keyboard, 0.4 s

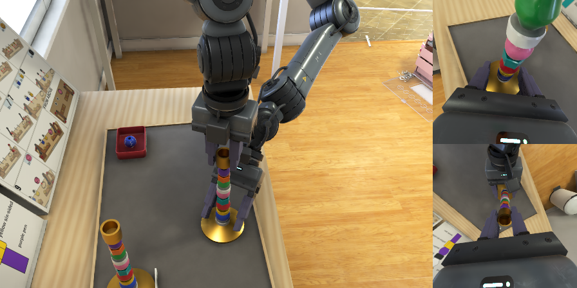R 15 523 483, 0 100 0, 95 0 -31, 29. L 14 702 480, -35 60 -72, -90 0 44, 61. Base. Camera 738, 0 71 70, 100 0 0

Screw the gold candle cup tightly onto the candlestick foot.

R> f4 x29 L> x1
